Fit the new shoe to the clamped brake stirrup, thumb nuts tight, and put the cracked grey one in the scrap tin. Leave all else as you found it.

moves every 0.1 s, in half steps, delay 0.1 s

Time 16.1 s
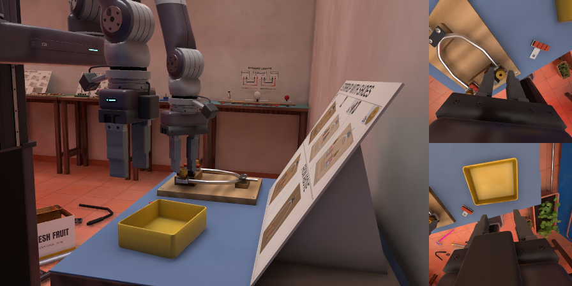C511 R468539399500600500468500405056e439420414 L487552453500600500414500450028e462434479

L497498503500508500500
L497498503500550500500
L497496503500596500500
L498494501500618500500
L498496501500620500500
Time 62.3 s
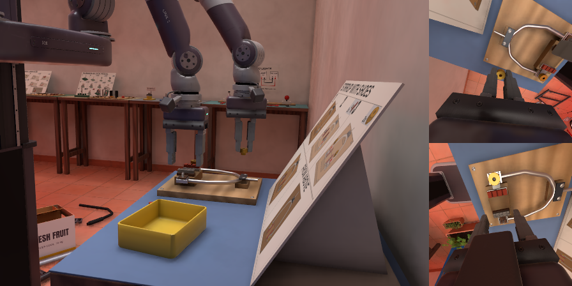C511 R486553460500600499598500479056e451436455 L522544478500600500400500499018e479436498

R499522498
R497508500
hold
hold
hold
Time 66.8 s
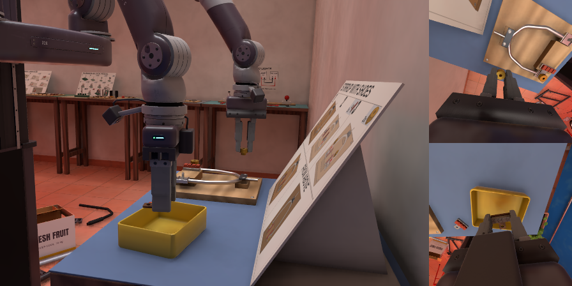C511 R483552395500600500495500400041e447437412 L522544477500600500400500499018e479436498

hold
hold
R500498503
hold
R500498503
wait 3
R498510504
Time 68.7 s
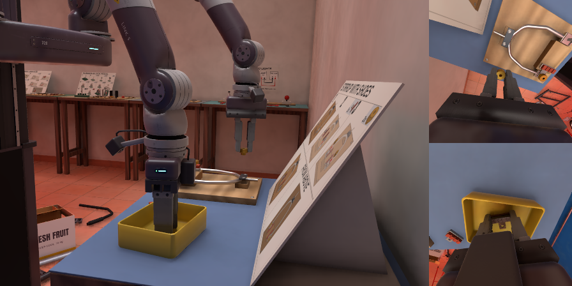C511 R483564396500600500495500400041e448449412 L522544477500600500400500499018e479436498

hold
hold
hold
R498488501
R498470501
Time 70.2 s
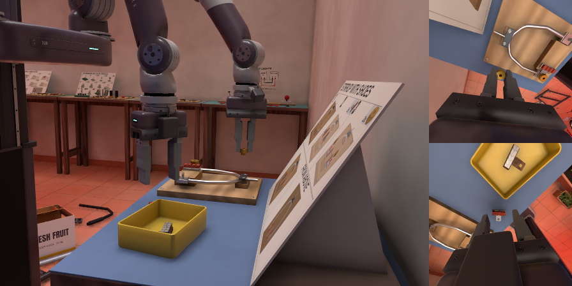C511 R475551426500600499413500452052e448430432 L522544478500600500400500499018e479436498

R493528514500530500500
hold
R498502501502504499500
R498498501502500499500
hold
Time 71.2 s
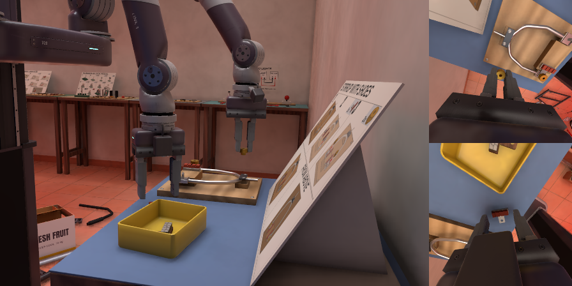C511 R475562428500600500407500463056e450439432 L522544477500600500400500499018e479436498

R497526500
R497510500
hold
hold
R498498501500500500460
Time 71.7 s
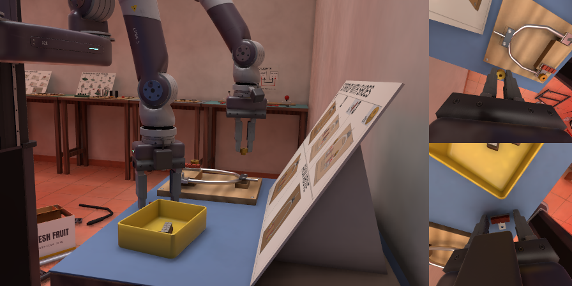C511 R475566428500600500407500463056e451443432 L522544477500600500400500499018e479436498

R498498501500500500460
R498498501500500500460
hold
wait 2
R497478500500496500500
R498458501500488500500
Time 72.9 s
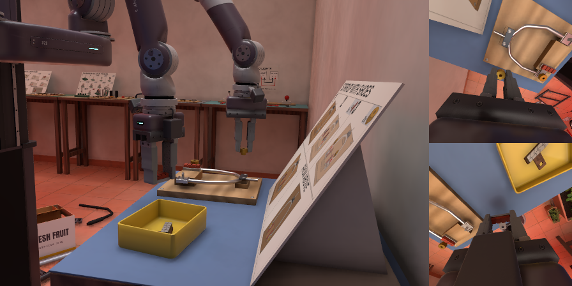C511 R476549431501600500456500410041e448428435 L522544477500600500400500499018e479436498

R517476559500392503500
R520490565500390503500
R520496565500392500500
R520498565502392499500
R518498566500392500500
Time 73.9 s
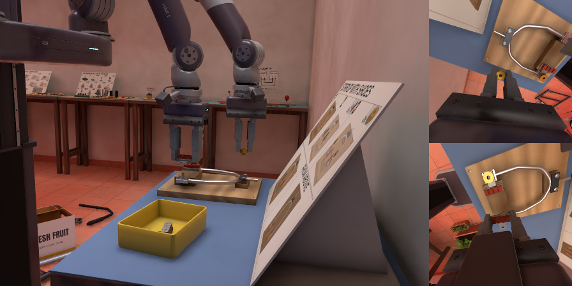C511 R486550460499600500597500476041e451433455 L522544478500600500400500499018e479436498

hold
hold
R497498500500500500500
hold
hold
R499502498
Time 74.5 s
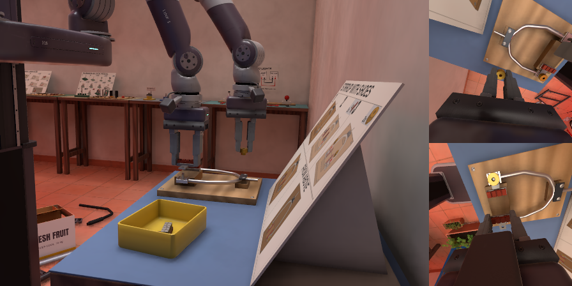C511 R486551460500600500598500479041e451434455 L522544478500600500400500499018e479436498

R499506496
R497508497
R499506498
R498506501
R498506501
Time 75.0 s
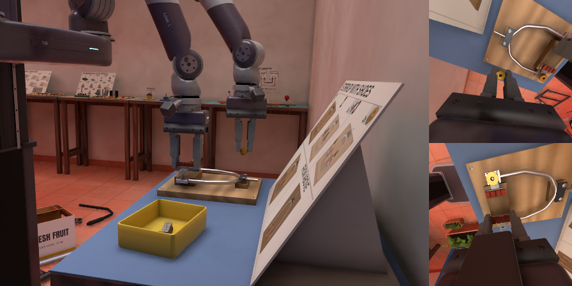C511 R487553460500600500598500479041e452435455 L522544478500600500400500499018e479436498

R497510500
R497512500
R499512498
R499508498
R497504500
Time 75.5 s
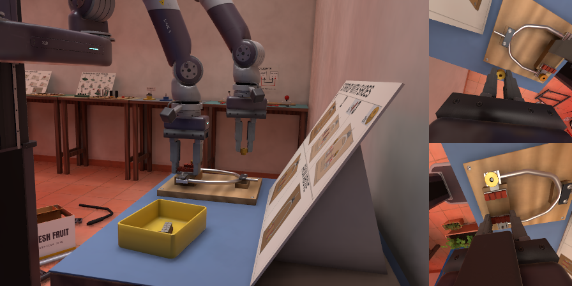C511 R487556460500600500598500479041e452438455 L522544478500600500400500499018e479436498

R497500500
hold
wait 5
R496498498500500500513
R496496498
R499480498
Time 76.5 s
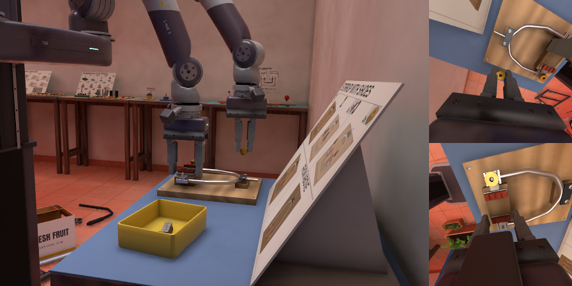C511 R486556460500600500598500479054e452438455 L522544478500600500400500499018e479436498

R499460498
R494438487
R489428470
R480444441
R473470415 L495498497
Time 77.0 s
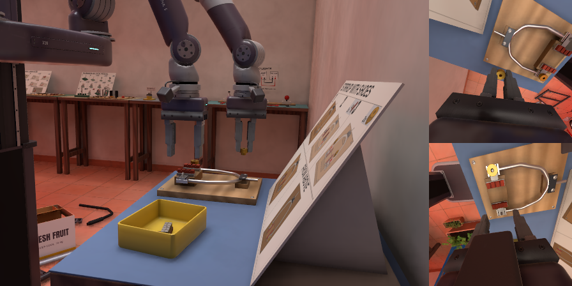C511 R485543453500600500598500479054e449425450 L522544478500600500400500499018e479436498

R470488399 L484498490499494498500
R470492396 L470496481500488500500
R467492396 L448496468500482500500
R467492396 L433496457500476500500
R467492396 L422496451500470500500
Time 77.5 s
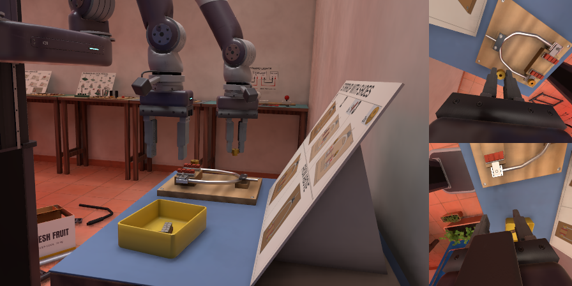C511 R477540427500600501598500479054e446421432 L513544471501600500401501486018e475432494

R468492397 L420494448500468500500
R469492402 L418496447500468500500
R473492409 L418498447500470503500
R478494429 L422504451500472503500
R485496452 L435508459498474501500
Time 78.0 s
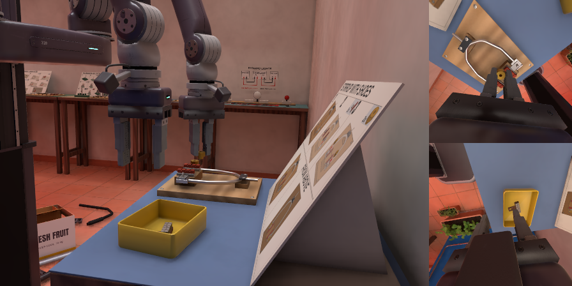C511 R470539404500600501598500479054e441419417 L492544457500600500409500459018e464428483

R492498475 L456518475500480500500
R496498493 L481526490500488500500
L496518501
L498506504
hold
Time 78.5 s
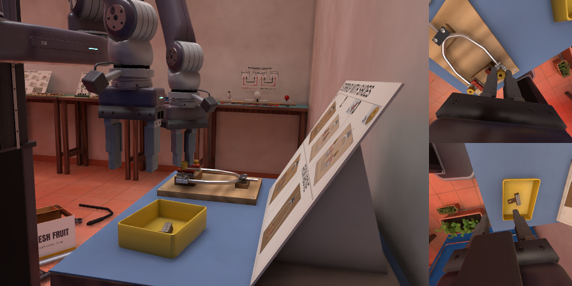C511 R469538400500600501598500479054e440419415 L487548453500600500413500450018e461431479

hold
hold
hold
R500498503 L500498503
R500498506
hold
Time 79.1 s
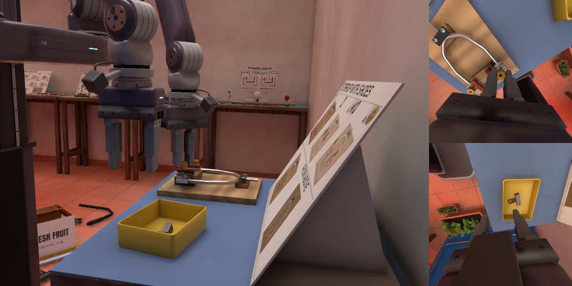C511 R469539400500600500598500479054e440419415 L487548454500600500413500450018e462431479

hold
hold
L500502503
L500506503
L498508501
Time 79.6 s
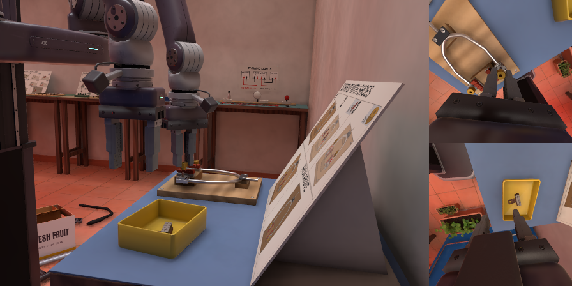C511 R469538401500600500598500479054e440419415 L487549454500600500413500450018e462432479

L498506501
L498506501
L498506504
L498506504
L498508501
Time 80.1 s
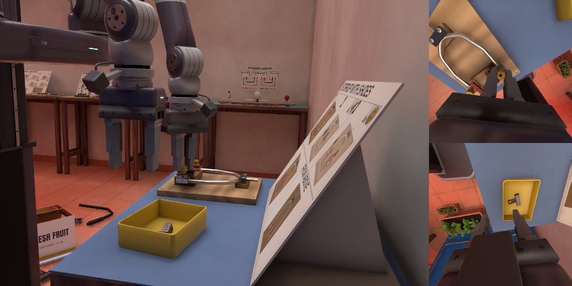C511 R469538401500600500598500479054e440419415 L487551454500600500413500450018e462434479

hold
hold
hold
L500500503497546500500
L500500503497592500500
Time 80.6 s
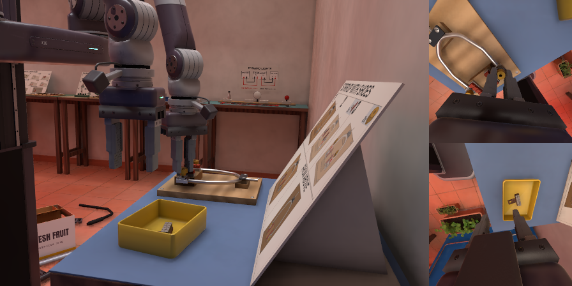C511 R469538401500600500598500479054e440419415 L487552454500600500408500461018e462435479

L500500503500612500500
L498500501500614500500
L498500501500614500500
L498500501500614500500
L498500501498614501500
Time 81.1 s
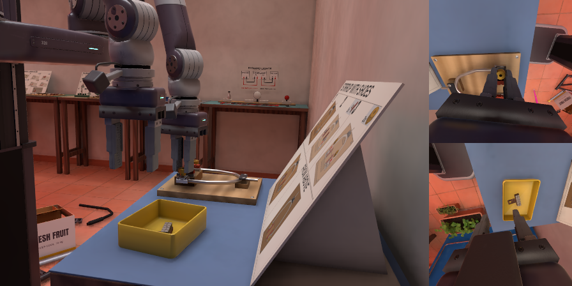C511 R469538401500600500598500479054e440419415 L487552454501600500419500559018e462435479

L497500503500614500500
L497500503500614500500
L497500503500614500500
L497500503500614500500
L497500503500614500500
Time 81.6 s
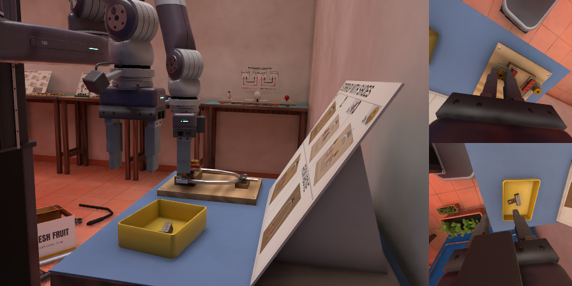C511 R469539401500600500598500479054e440419415 L487552453501600500509500600018e462435479

L497500503501616502500
L498500504501614502500
L497500505500614500500
L497500505500614500500
L497500505500614500500
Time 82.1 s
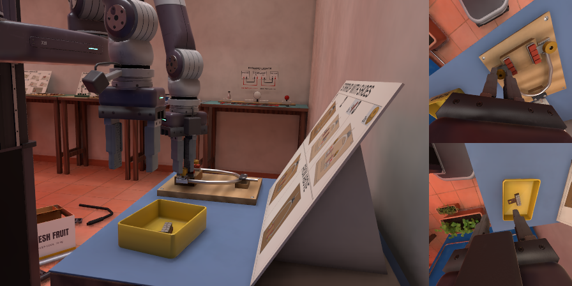C511 R469539400500600500598500479054e440419415 L487552453501600499591500542018e462435479

L498500504500614500500
L498500504500614500500
L500500506500614500500
L500500506500614500500
L500500506500614500500
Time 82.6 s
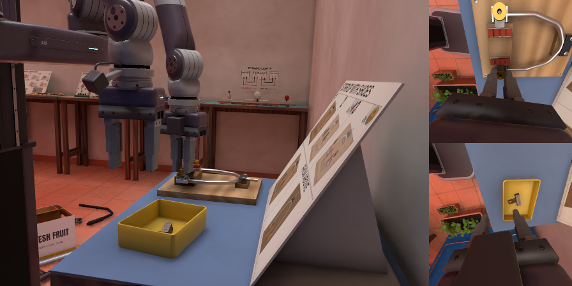C511 R469538400500600500598500479054e440419415 L487552453500600499582499443018e462435479

L500500506500614500500
L500500506500614500500
L501500504500614500500
L501500504500614500500
L501500504500616500500
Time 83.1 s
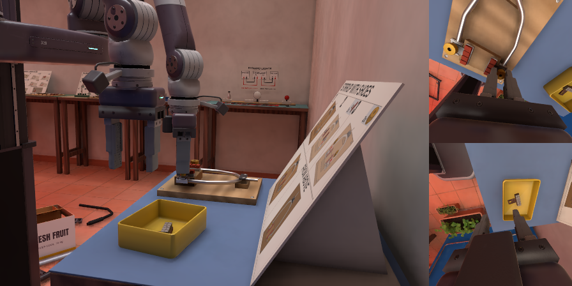C511 R469538401500600500598500479054e440419415 L486552453500600500493500400018e462435479

L501500504500608500500
L500500503500568500500
L500500503500526500500
hold
hold
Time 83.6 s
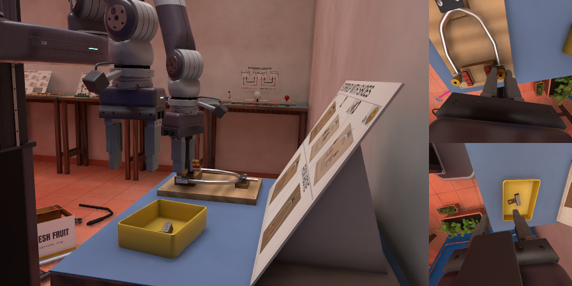C511 R469539401500600500598500479054e440419415 L487552454500600500444500417018e462435479

L500500503500498500510
hold
hold
hold
L498498501499492498500
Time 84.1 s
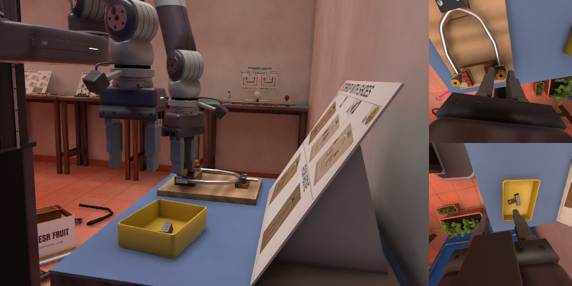C511 R469539401500600500598500479054e440419415 L487553454500600500444500417028e462435479

L498496501499454498500
L498494501500412500500
L500494503500390500500
L500496503500386500500
L498496501500386500500
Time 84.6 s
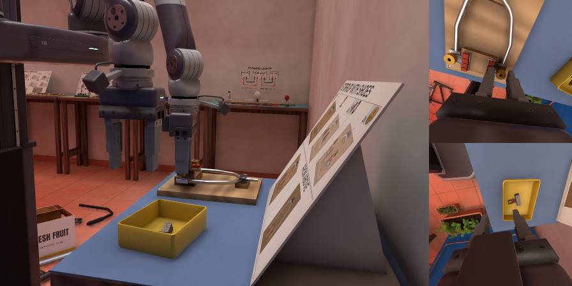C511 R469538401500600500598500479054e440419415 L487552454500600499515499401028e462435479

L498498501500386500500
L498498501500386500500
L500498503500386500500
L500498503500386500500
L497498503501386502500
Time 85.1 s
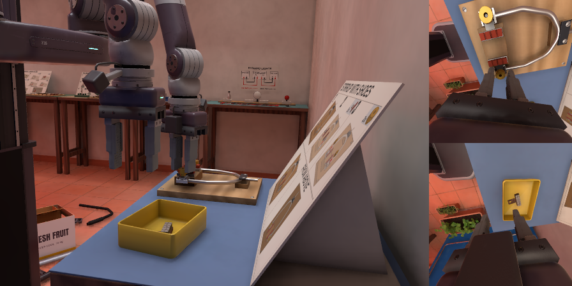C511 R469538401500600500598500479054e440419415 L487552454500600499593499463028e462435479

L497498503501386502500
L498498501500386500500
L498498501500386500500
L498498501500384500500
L500498503500384500500
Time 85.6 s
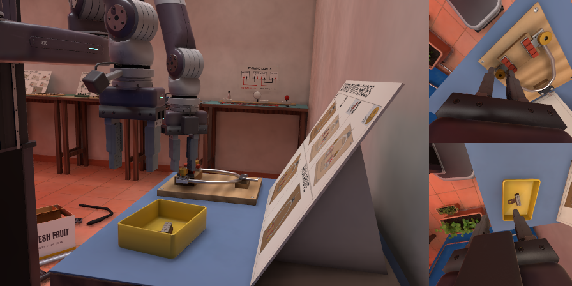C511 R469538401500600500598500479054e440419415 L487552453500600500579500561028e462435479

L498498504500386500500
L497496503500388500500
L498498501500386500500
L498498501500386500500
L500498503500386500500
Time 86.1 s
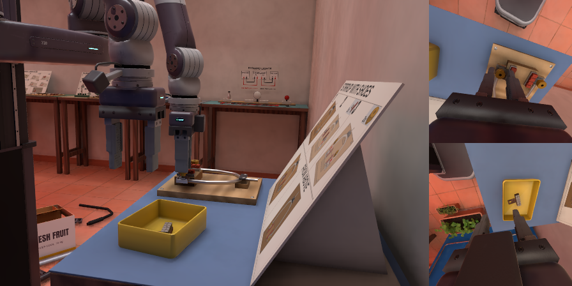C511 R469538401500600500598500479054e440419415 L487552454500600500487500599028e462435479

L498498501500386500500
L498498501500384500500
L497498503500386500500
L498498504500386500500
L500498503500386500500
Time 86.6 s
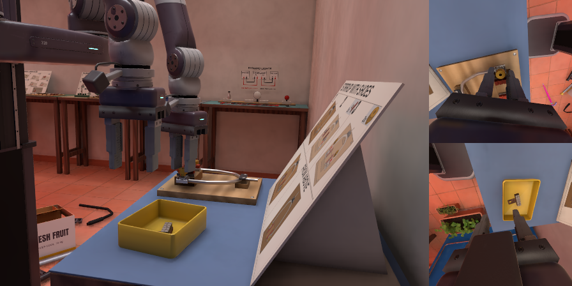C511 R469538401500600500598500479054e440419415 L487551454500600500408500539028e462434479

L498500501502386499500
L498500501502386499500
L498500501500394500500
L498500501499432498500
hold
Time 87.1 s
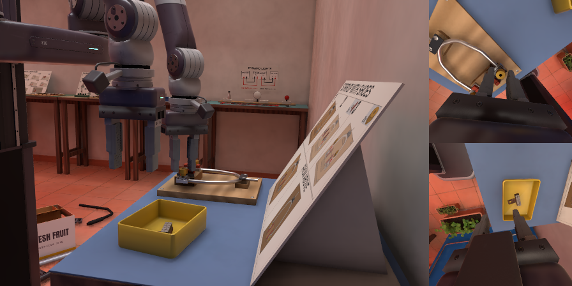C511 R469539401500600500598500479054e440419415 L487552454500600500413500451028e462435479

L500498503500496500500
hold
hold
L497498503500500500472
hold
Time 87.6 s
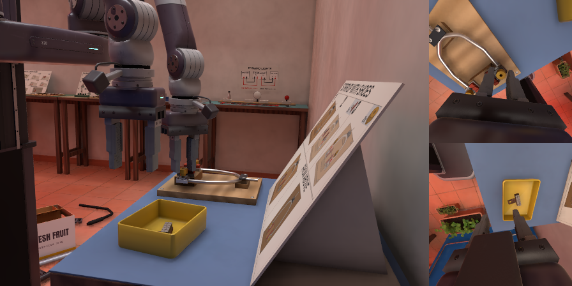C511 R469539401500600500598500479054e440419415 L487552454500600500414500449020e462435479

L500498503
hold
L500498503499508498500
L500498503499548498500
L500498503500588500500
L500498503500610500500
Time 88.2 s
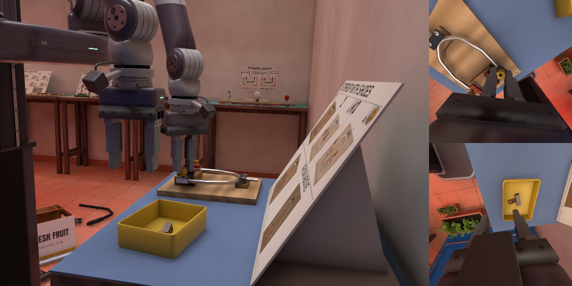C511 R469539400500600500598500479054e440419415 L487552454500600500405500470020e462435479

L500498503500614500500
L500498503500614500500
L500498503500614500500
L498498501500616500500
L497498503500614500500
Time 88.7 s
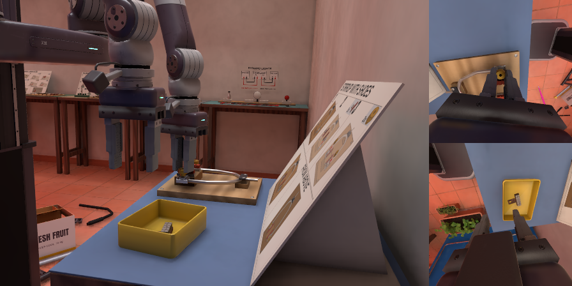C511 R469539400500600500598500479054e440419415 L487552454500600500425500567020e462435479

L497498503498614501500
L498498504498614501500
L498498504500614500500
L498498504500614500500
L498498504500616500500
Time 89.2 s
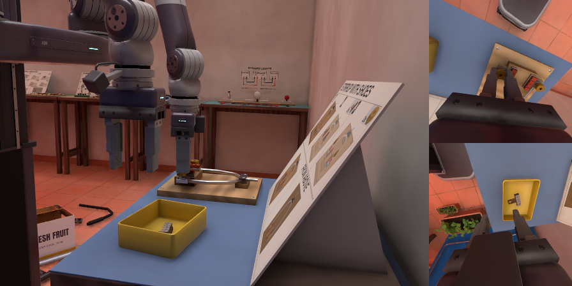C511 R469539400500600500598500479054e440419415 L487552453500600500519500598020e462435479

L498498504500616500500
L498498504500614500500
L498498504500614500500
L498498504500614500500
L498498504500614500500
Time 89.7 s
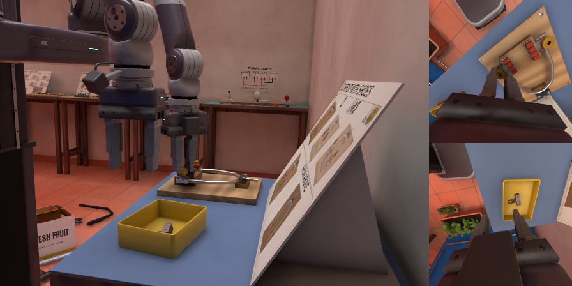C511 R469539400500600500598500479054e440419415 L487552453501600500595500532020e461435479

L498498504500614500500
L498498504500614500500
L498498504500616500500
L498498504501616502500
L498498504501614502500
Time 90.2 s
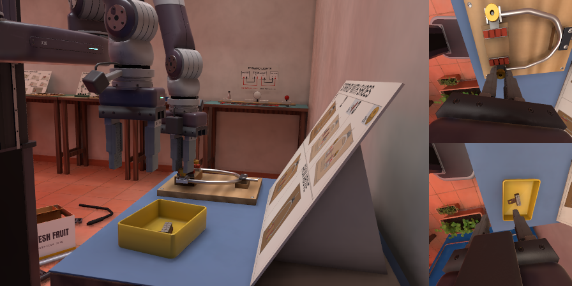C511 R469539400500600500598500479054e440419415 L487552453501600499576499435020e461435479

L498498504500614500500
L498498504500614500500
L500500503500614500500
L500500503500616500500
L500500503500608500500
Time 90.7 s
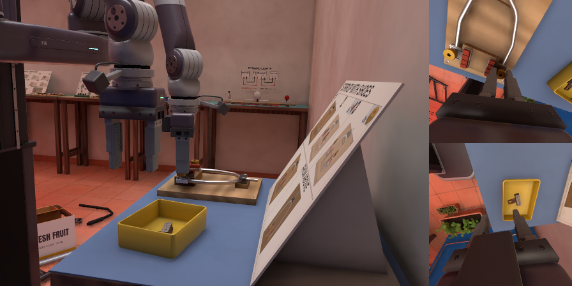C511 R469538401500600500598500479054e440419415 L487552453500600500482500402020e461435479

L500500503500568500500
L500498503500526500500
hold
hold
L500498503500500500510
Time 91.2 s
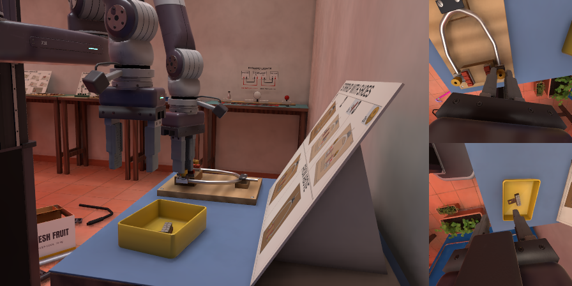C511 R469539400500600500598500479054e440419415 L487552453500600500444500417020e462435479

L500498503500500500508
hold
hold
L497498503500492500500
L497498503500452500500
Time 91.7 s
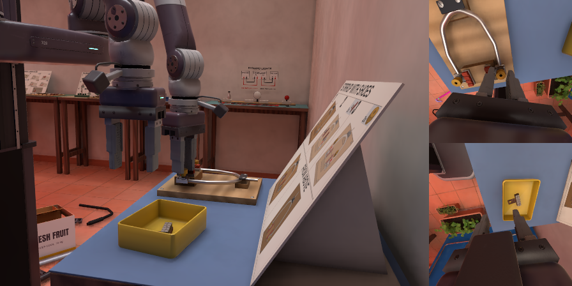C511 R469539401500600500598500479054e440419415 L487552454500600500444500417028e462435479

L498496501500412500500
L500494503500390500500
L500496503500386500500
L498498501502386499500
Re500502500 L498498501502386499500e505498493
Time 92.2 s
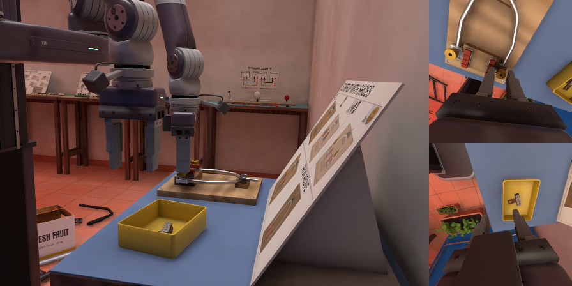C511 R469538401500600500598500479054e440419415 L487552454500600499525499403028e461435479

L498496501500386500500
L497498503500384500500
L500500503500384500500
L500498503500386500500
L498498501500386500500
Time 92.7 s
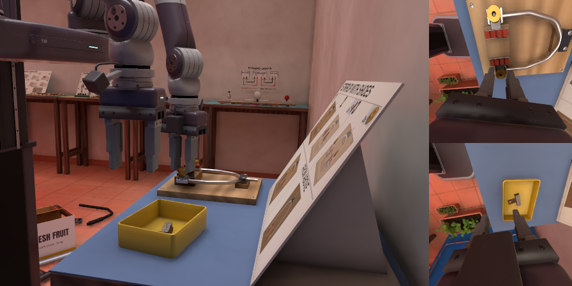C511 R469539401500600500598500479054e440419415 L487552454500600500596500473028e462434479

L498498501500386500500
L498498501500386500500
L497498503500386500500
L497498503500386500500
L500498503500386500500
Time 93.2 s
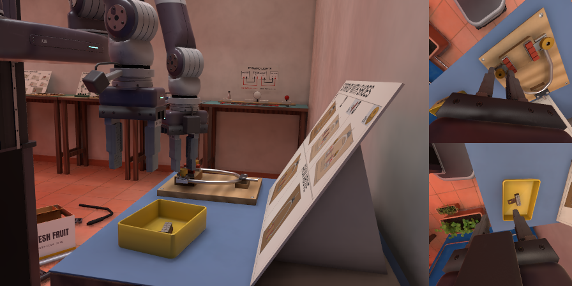C511 R469539401500600500598500479054e440419415 L487551454500600500572500569028e462434479

L500498503500386500500
L498498501500384500500
L497498503500386500500
L497498503500386500500
L498498501500386500500
